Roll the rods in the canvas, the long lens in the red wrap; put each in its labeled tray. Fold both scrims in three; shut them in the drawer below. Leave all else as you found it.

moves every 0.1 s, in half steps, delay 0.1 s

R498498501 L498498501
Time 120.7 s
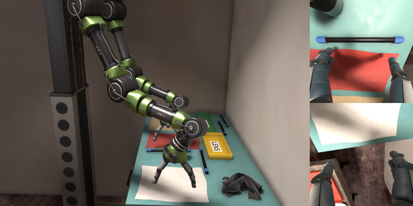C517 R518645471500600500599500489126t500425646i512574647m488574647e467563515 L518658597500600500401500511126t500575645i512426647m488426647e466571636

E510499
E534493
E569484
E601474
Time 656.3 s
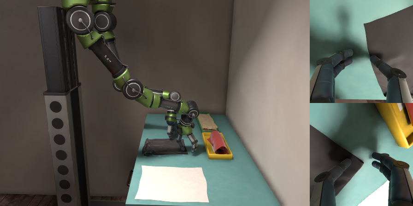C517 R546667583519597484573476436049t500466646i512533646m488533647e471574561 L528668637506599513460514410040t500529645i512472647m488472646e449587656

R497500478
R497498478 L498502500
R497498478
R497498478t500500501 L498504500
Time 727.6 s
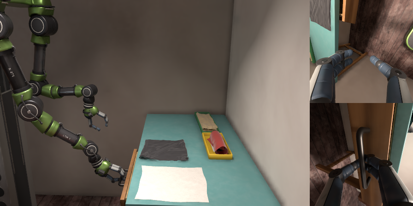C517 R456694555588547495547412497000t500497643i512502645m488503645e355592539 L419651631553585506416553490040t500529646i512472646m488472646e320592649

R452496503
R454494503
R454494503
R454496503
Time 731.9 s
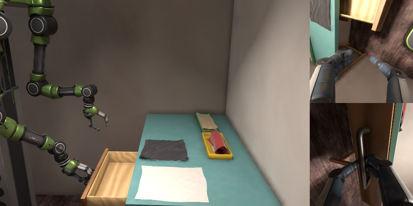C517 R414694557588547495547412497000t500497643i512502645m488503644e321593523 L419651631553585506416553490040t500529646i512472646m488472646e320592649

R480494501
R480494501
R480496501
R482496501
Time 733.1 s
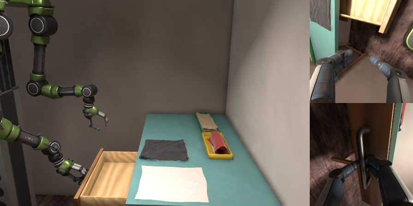C517 R406694558588547495547412497000t500497643i512502645m488503644e319592519 L419651631553585506416553490040t500529646i512472646m488472646e320592649

R480494501
R480496501
R480496501
R480496501
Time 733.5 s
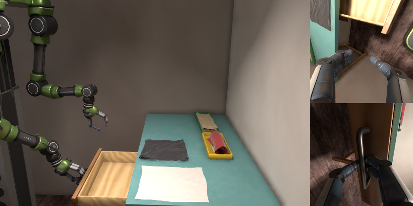C517 R404694558588547495547412497000t500497643i512502645m488503644e319592517 L419651631553585506416553490040t500529646i512472646m488472646e320592649

R480494501
R482494501
R482494501
R482496501
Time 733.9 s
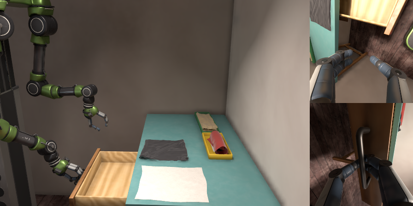C517 R401694558588547495547412497000t500497643i512502645m488502644e319591515 L419651631553585506416553490040t500529646i512472646m488472646e320592649

R482496501
R480496501
R480494501
R480494501
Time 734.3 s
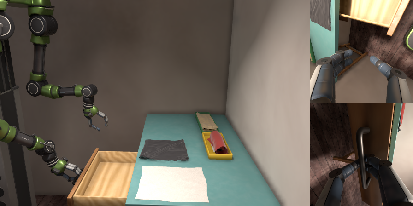C517 R399694558588547495547412497000t500497643i512502645m488502644e319591513 L419651631553585506416553490040t500529646i512472646m488472646e320592649

R482496501
R482496501
R480496501
R480494501
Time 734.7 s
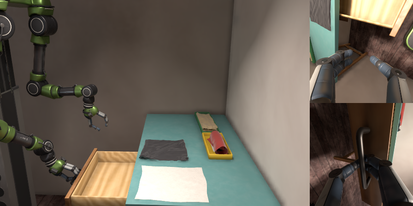C517 R396694558588547495547412497000t500497643i512502645m488502644e320591511 L419651631553585506416553490040t500529646i512472646m488472646e320592649

R480494501
R482496501
R482496501
R482496501
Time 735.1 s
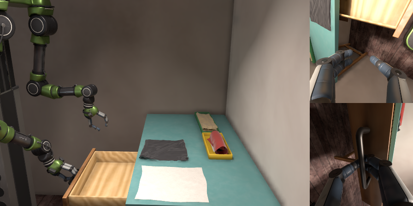C517 R394694559588547495547412497000t500497643i512502645m488502644e321590510 L419651631553585506416553490040t500529646i512472646m488472646e320592649

R480494501
R480494501
R480496501
R482496501
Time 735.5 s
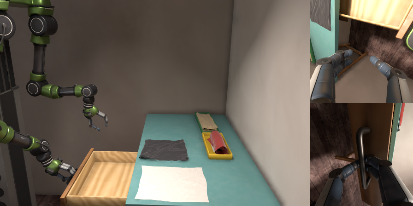C517 R391694559588547495547412497000t500497643i512502645m488502644e322590508 L419651631553585506416553490040t500529646i512472646m488472646e320592649

R482496501
R482494501
R482494501
R486496501
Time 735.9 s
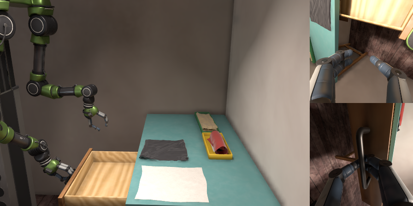C517 R389694559588547495547412497000t500497643i512502645m488502644e324590506 L419651631553585506416553490040t500529646i512472646m488472646e320592649

hold
hold
hold
R494494500
R490494501
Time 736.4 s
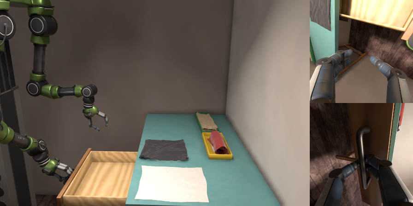C517 R388694559588547495547412497000t500497643i512502645m488502644e324590506 L419651631553585506416553490040t500529646i512472646m488472646e320592649

R486496503
R484496503
R482496503
R482494501
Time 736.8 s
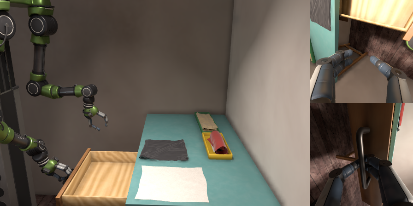C517 R386694559588547495547412497000t500497643i512502645m488502644e326590505 L419651631553585506416553490040t500529646i512472646m488472646e320592649

R482496501
R498496500m500487493
R500496500
Rm500486493
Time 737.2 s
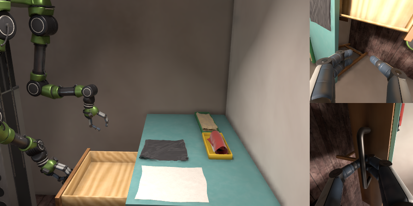C517 R386694559588547495547412497000t500498643i512502645m488503645e326590505 L419651631552585506416553490040t500529646i512472646m488472646e320592649

hold
hold
hold
R500500500
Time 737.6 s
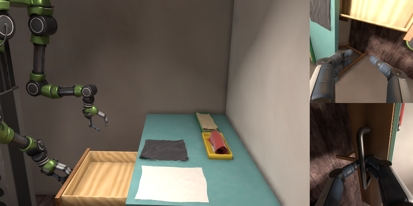C517 R386694559588547495547412497000t500498643i512502645m488502645e326590505 L418651631553585506416553490040t500529646i512472646m488472646e320592649

hold
hold
hold
Rt500514492i500490494m500490494
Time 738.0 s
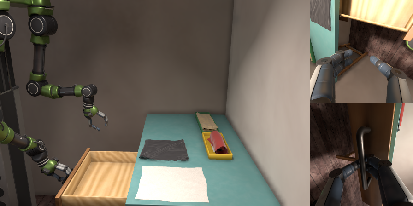C517 R386694559588547495547412497000t500498642i512502645m488502645e325590505 L418651631553585506416553490040t500529646i512472646m488472646e320592649

Rt500504499i500498499m500498499
Rt500493503i500505502m500505502
Rt500484503i500514502m500514502
Rt500481502i500517501m500522502
Rt500479501i500519501m500520501
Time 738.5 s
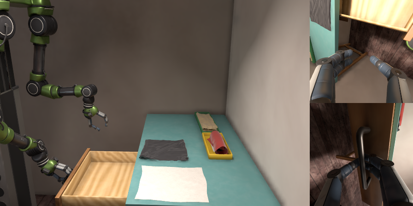C517 R386694559588547495547412497012t500485645i512513646m488514647e325590505 L418651631553585506416553490040t500529646i512472646m488472646e320592649

Ri500515500m500514500
hold
hold
hold
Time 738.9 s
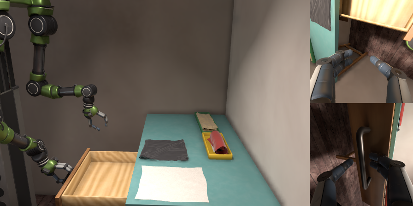C517 R386694559588547495547412497039t500471646i512527647m488528647e325590505 L418651631553585506416553490040t500529646i512472646m488472646e320592649

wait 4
R482492503 L504500498500500502500
R468482504 L508502494500502504500
R454470505 L515506485498504508500
R452456503498502504500 L523510479499506510500
